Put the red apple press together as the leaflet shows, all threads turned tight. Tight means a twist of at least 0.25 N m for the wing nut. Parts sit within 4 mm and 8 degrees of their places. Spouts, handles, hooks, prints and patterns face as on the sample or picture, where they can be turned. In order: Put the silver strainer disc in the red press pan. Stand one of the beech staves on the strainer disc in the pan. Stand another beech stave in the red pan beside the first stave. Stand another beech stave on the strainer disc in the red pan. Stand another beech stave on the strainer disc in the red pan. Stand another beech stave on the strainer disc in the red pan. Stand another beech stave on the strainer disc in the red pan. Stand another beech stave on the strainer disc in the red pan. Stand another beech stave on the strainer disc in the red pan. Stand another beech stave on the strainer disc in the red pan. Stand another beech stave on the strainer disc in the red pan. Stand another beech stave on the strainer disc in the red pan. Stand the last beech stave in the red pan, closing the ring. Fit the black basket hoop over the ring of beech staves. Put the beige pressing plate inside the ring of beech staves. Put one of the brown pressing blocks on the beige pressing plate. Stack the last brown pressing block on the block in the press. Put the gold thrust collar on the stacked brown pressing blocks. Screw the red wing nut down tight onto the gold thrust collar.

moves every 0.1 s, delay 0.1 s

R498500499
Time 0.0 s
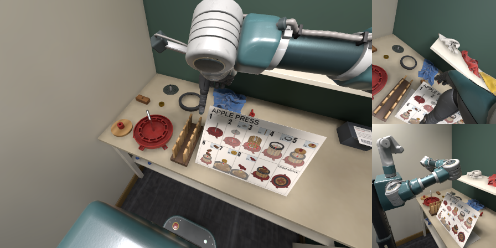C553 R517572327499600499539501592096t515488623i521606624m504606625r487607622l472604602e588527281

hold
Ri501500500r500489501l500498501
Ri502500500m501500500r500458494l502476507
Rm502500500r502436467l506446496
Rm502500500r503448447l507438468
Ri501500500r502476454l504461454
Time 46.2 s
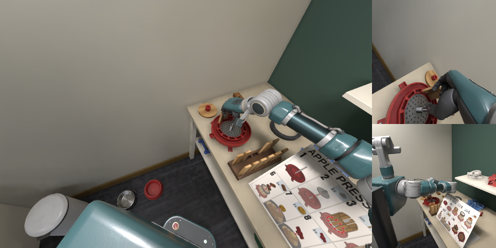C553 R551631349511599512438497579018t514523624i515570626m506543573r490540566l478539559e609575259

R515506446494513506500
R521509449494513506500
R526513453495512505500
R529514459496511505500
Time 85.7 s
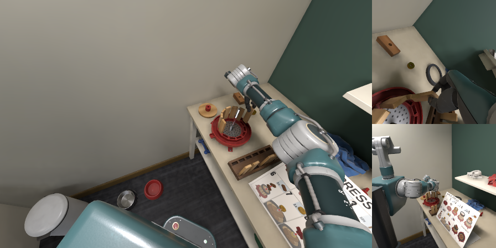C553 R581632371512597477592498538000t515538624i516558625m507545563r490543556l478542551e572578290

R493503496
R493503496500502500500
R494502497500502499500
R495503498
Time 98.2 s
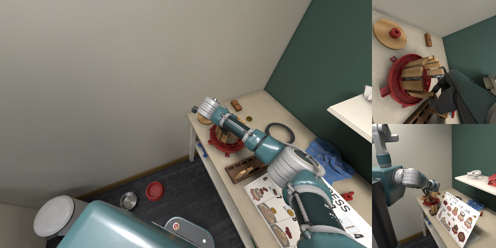C553 R552651350529589465565508576000t515536624i516556625m506545563r490543556l478542551e573596282

R499506499
R499508499
R499509500
R499510500
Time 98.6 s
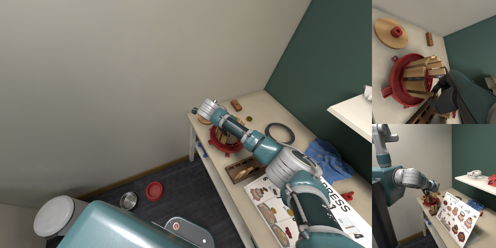C553 R552654350529589465565508576000t515536624i516556625m506545563r490543556l478542551e572597281

R499509499
R499508499
hold
R499501499
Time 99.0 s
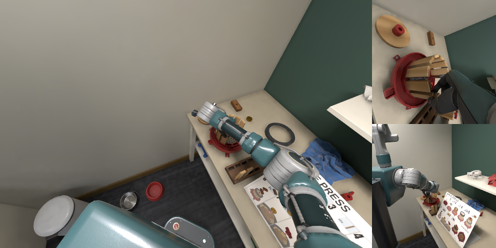C553 R552657350530589465565508576000t515536624i516556625m506545563r490543556l478542551e571598281

hold
R499500499
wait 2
Rt501507498i501493498
R499499499t501500500i500499500
R499498499t500499500i500501500
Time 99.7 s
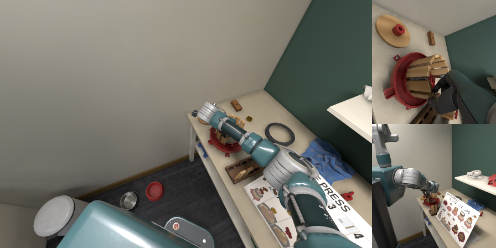C553 R552657350529589465565508576000t515535624i516557626m506545563r490543556l478542551e571598281

Rt500498500i500501500
R499498500t500498500i500502500
R499495500t500498500i500503500
R499488499t500492500i499509500m500500502r500500503l500499503
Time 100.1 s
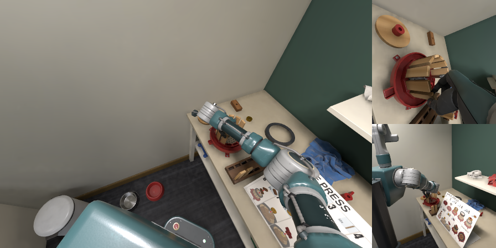C553 R552656350529589465565508576004t515533624i516559626m506545563r490543556l478542551e571598281

R499482498500499500500t500491500i499511500m500499507r500499504e507491502
R501482495501497501500m500500506r500498507l501498506
R503486491502494502500m500500503l500499503
R506492483503490503500m500499504r500500504l500500503
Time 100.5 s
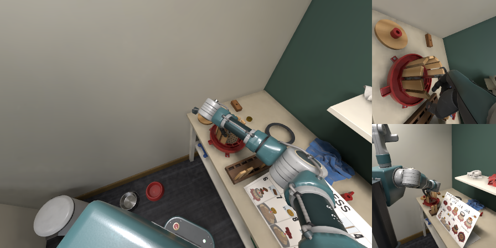C553 R553650348530590468561508579017t515524624i515569626m506544569r490541562l478540556e577596279

R509494478504486504500m500499504r500500502l500500502
R511495474504484505500m500499504r500500502
R512495473504483506500
R512497473504483507500m500501502r500500502l501500501
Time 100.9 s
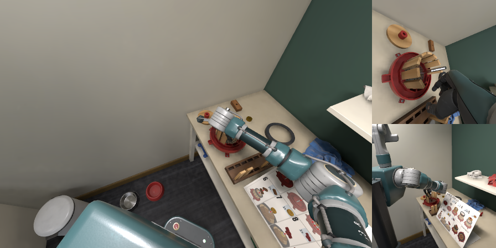C553 R557648340529593478545506589018t515524624i515570626m506543573r490541565l478540558e588596271

R512497473504483507500e538492460
R511498473503483507500e536490458
R511499472502482507500l500499501e533488456
R512501473502482508500e530487455
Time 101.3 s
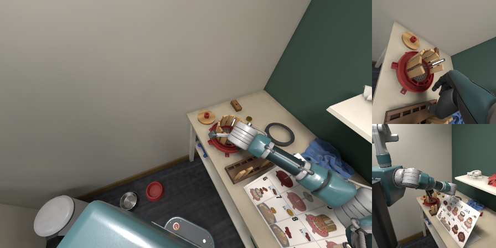C553 R562647330524597490522505598018t515524624i515570626m506544574r490541566l479540559e603594255

R513502474502483508500e527484454
R512505475502483508500
R511506475501483508500
R511509476500483508500
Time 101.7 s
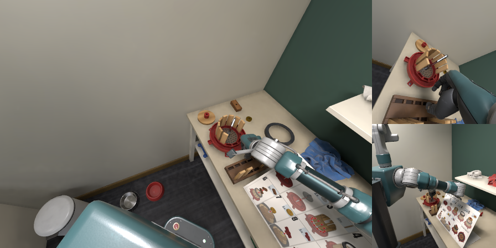C553 R566649320514599498496503600018t515524624i515570626m506544574r490541566l478539559e614588237

R511510477500483508500
R511511478500483508500
R510511479500484507500
R507509484499488506500
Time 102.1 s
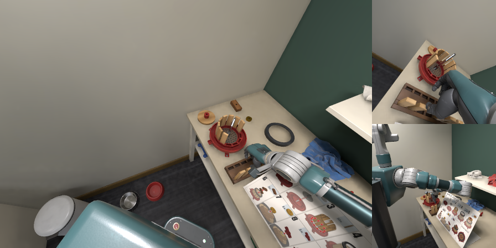C553 R571654310503600500470500595018t515524624i515570626m506544574r490541566l478539559e620579220

R505507489499492504500
R502503495500496502500
R500501498
hold
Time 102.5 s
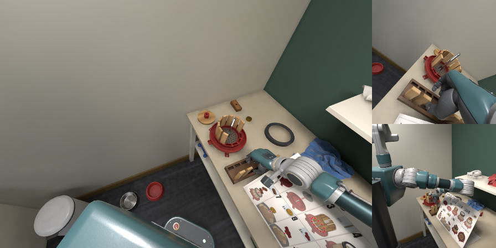C553 R573656307499600500463499593018t515524624i515570626m506544574r490541566l478539559e621577218

hold
hold
hold
hold
R498500499
